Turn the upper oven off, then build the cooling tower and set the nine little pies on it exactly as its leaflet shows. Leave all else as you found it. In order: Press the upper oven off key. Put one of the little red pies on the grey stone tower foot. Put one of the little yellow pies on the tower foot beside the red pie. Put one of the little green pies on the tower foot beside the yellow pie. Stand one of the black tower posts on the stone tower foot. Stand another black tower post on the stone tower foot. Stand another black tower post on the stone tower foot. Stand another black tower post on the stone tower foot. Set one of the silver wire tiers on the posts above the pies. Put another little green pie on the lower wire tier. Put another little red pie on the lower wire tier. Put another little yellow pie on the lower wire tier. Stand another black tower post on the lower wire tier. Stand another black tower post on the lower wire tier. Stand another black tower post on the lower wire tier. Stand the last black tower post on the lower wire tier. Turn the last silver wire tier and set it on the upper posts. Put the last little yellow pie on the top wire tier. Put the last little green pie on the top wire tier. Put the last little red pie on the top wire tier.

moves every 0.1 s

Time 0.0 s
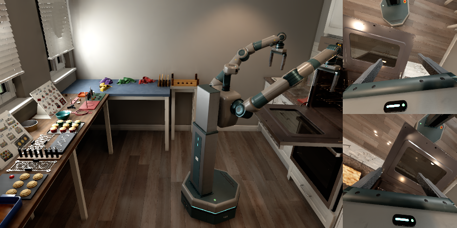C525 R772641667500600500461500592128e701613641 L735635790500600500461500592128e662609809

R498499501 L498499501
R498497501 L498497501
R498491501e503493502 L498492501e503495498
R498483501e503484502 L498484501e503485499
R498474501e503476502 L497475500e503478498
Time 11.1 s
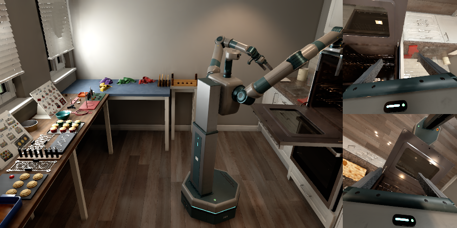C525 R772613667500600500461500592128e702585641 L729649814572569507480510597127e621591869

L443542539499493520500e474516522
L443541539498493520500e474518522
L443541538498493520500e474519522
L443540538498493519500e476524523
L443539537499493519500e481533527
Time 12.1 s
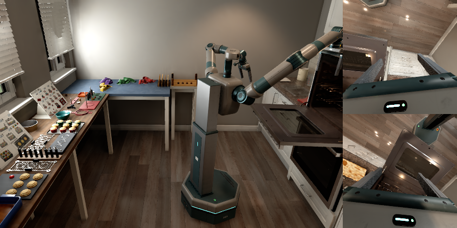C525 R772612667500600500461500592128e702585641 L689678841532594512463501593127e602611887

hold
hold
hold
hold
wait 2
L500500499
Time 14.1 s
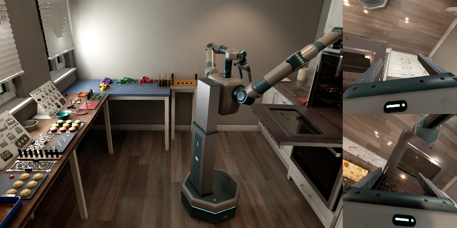C525 R771614663501600500464501593128e700585638 L688678841531594512462500592127e602611887

R492506476499506498500e486500484
R491509472500506498500e485502480
R490512468500507498500e483504477
R489515466500507498500e482506474
R487518464500508498500e480508472
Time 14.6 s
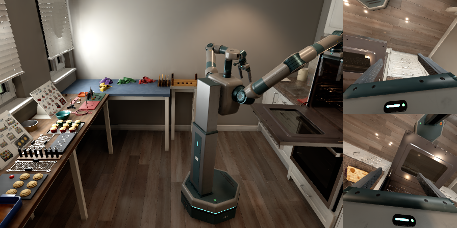C525 R768618651503600499473502596128e692586628 L688678841530594512462501592127e602611887

R486522464500508498500e479510470
R484527463501508499500e477513468
R483531465502507499500e477516467
R482536466503507500500e476519466
R481541469503507500500e476522466
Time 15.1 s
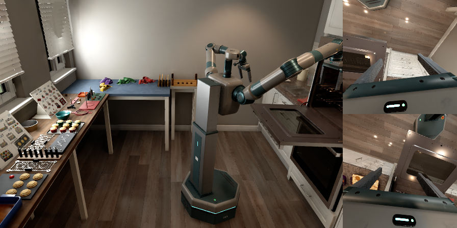C525 R763630636505600500483501599128e682592614 L688678841531594512462501592127e602611887

R481546473504507500500e477525466
R480551478504506501500e478528466
R479555484505505501500e480532466
R479558491506504501500e482535467
R479559498507502502500e484538469
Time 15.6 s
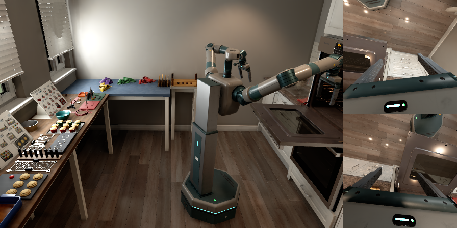C525 R755651627505600506492494600128e672604599 L688678841531594512462501592127e602611887

R479559504507501502500
R479559510507500502500
R479556515507500502500e493544475
R479552519506499503500e498545478
R481547522505498503500e502546481
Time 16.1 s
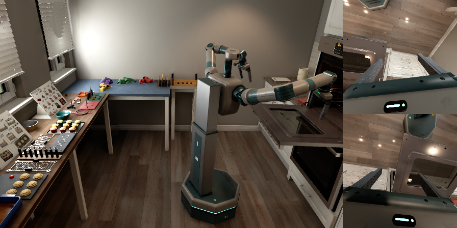C525 R747675631502599516493484598128e668622588 L688678841531594512462500592127e602611887

R483543524504497502500e506546484
R485538524503496502500e509546487
R488532525502495501500e513545490
R490528525501495500500e517543494
R492524526500495500500e519541496
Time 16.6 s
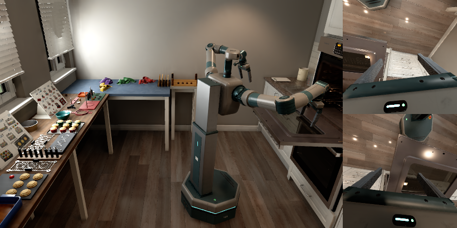C525 R742691640499598520488480597128e671640582 L688678841530594512462500592127e602611887

R494520527499494499500e523537500
R496517528498494498500e525535502
R498514528497494497500e526531504
R499510529497494496500e527530505
R500507528497494496500e528525508
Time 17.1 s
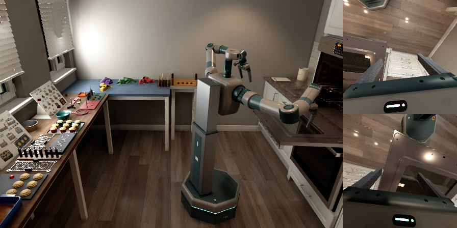C525 R740699652501598518480483596128e680654583 L688678841530594512462500592127e602611887

R501505528497494495500e528520509
R502503527497494495500e527516511
R502501526497494494500
R502499524497494494500
R502497522497495494500
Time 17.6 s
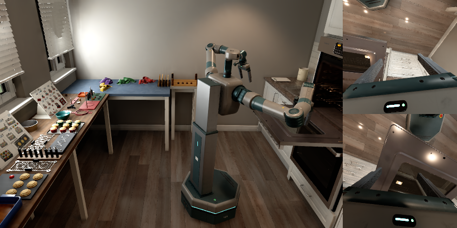C525 R742701662507599514470489595128e691661587 L688678841530594512462500592127e602611887

R501496520497495494500e523506512 Le501500500
R501496519497496494500e521504512
R501495517497496494500e519501512
R501495515497497495500e517500511
R501495513498497496500e515500510
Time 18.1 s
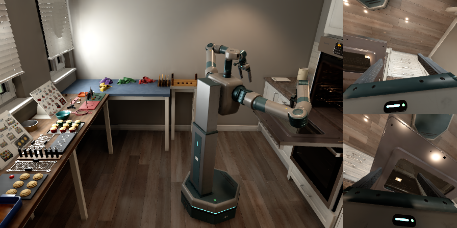C525 R743699670514598510464496593128e699663592 L688678841530594512462500592127e602610887

R501496511498498496500e512499508
R501496509499498496500e509499507
R500497507499498497500e507500505
R499497504e505500504
Re503500503
